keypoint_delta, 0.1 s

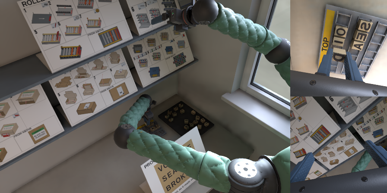R 57 498 981, -61 51 60, 79 46 41, 110. L -59 1369 1241, 0 100 0, 54 0 -84, 25. Base. Camera 1442, -3 67 74, 100 5 0

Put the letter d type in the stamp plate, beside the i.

R500500500 L494503499486500521513500479 B500500500
